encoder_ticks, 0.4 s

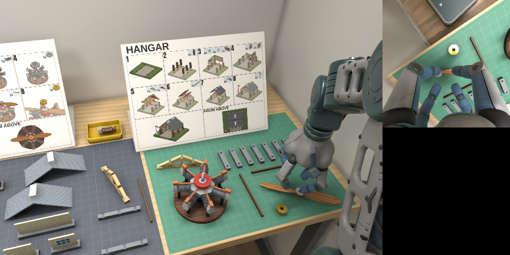R joints 75 -40 25 112 0 44 -40, 399 -371 66, -1 1 -100, 100 9 0, 40, tips 0 -30 157, 30 0 157, 0 30 157, -30 0 158. Torso joints 574. Base. Camera 73 101 688, 65 -33 -68, -42 -91 5
2907,1592,2328,3319,2046,2550,1587,40,0,-30,157,30,0,157,0,30,157,-30,0,158,574,0,0,2048

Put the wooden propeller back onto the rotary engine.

2928,1605,2381,3300,2050,2508,1493,40,0,-29,157,30,0,157,0,30,158,-30,0,157,574,0,0,2048
